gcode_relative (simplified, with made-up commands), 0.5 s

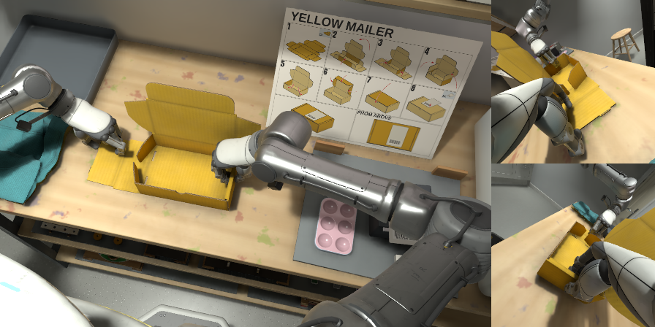R 506 -91 42, 0 0 -100, 0 100 0, 3, tips 16 37 134, 26 57 135, 9 57 134, -11 47 60. L 528 224 11, -7 -13 -99, 9 99 -13, 30, tips 14 -18 123, 17 -81 123, 6 -47 80, -11 -43 72. Base. Camera 101 -188 969, 43 7 -90, 20 -98 2

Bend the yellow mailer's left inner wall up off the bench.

T1 G91 G1 X0.0 Y0.0 Z0.0 A0.0 B0.0 C0.0 S0.0
T1 M100 (thumb) 1.7 0.4 -0.6
T1 M100 (index) 0.6 1.5 1.5
T1 M100 (middle) 0.6 1.6 1.5
T2 G91 G1 X0.0 Y-1.1 Z8.9 A0.0 B0.0 C0.0 S12.8
T2 M100 (thumb) 0.3 -2.8 -2.2
